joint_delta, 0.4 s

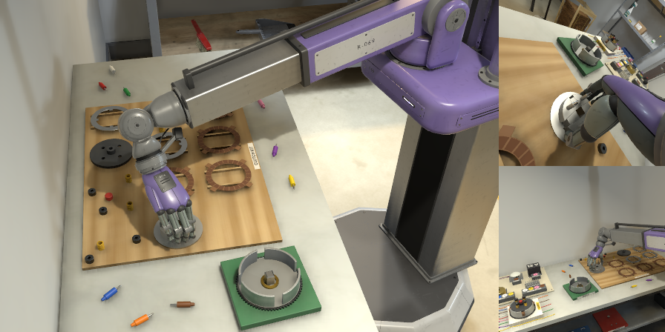R joints -1 81 242 36 -89 -104, 728 114 895, 0 0 -100, -20 98 0, 75, tips 15 1 122, 21 91 122, 4 91 123, -12 88 120, -28 92 103. Torso joints 705. Base. Camera 977 974 1847, -32 -67 -67, -90 43 0

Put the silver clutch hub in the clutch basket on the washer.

R500500500500500500481t501527498i499482501m501492500r500495500l500495502 B500500500
